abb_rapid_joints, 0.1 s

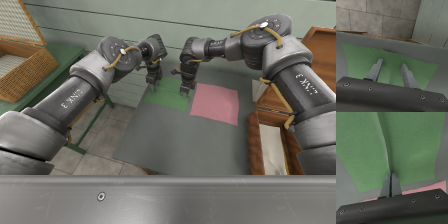R joints 95 3 -125 68 -59 16 88, 604 -99 13, 0 0 -100, 94 -34 0, 2. L joints 89 -13 -140 32 -57 40 -143, 670 77 15, 0 0 -100, 94 -35 0, 48. Torso joints 702. Base. Head 0 57. Camera 119 0 585, 54 0 -84, 0 -100 0
T_ROB_R: MoveAbsJ [94.6,2.8,-124.5,67.9,-59.0,16.5,88.5], vmax, fine, tool0;
T_ROB_R: g_MoveTo 2.3;
T_ROB_L: MoveAbsJ [89.2,-12.7,-140.0,31.6,-57.2,40.1,-143.4], vmax, fine, tool0;
T_ROB_L: g_MoveTo 48.2;
Set_torso [702.2];
Set_base [0.0,0.0,0.0];
Set_head [0.0,57.2];

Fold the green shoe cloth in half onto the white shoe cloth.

T_ROB_R: MoveAbsJ [94.3,2.7,-124.7,67.5,-58.8,16.5,88.3], vmax, fine, tool0;
T_ROB_R: g_MoveTo 0.0;
T_ROB_L: MoveAbsJ [88.5,-13.1,-140.9,30.7,-56.6,40.8,-143.2], vmax, fine, tool0;
